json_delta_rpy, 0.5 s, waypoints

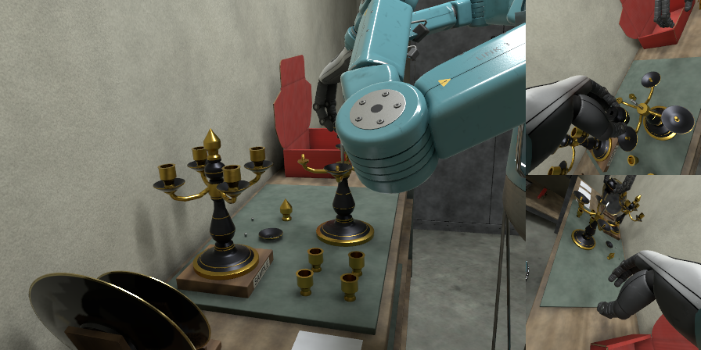R 430 -304 193, 0 0 -100, 51 86 0, 44, tips 15 18 124, 21 76 125, 4 77 125. L 424 30 249, 0 0 -100, -87 50 0, 25, tips 15 -26 124, 22 -67 125, 4 -65 125. Camera 288 810 408, 34 -89 -30, -94 -33 -8

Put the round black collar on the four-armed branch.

{"right": {"position": {"x": 0.0, "y": 0.0, "z": 0.2}, "rotation": {"roll": 0.1, "pitch": 0.0, "yaw": 0.0}, "thumb": {"thumb_x": 0.1, "thumb_y": -0.1, "thumb_z": 0.0}, "index": {"index_x": 0.0, "index_y": -0.1, "index_z": 0.0}, "middle": {"middle_x": 0.0, "middle_y": 0.1, "middle_z": 0.0}}, "left": {"position": {"x": 8.6, "y": -42.5, "z": 21.4}, "rotation": {"roll": 0.0, "pitch": 0.0, "yaw": -1.0}, "grip": 0.10, "thumb": {"thumb_x": 3.0, "thumb_y": -19.0, "thumb_z": -5.0}, "index": {"index_x": -1.0, "index_y": 14.0, "index_z": -4.0}, "middle": {"middle_x": 0.3, "middle_y": 4.8, "middle_z": -1.5}}}
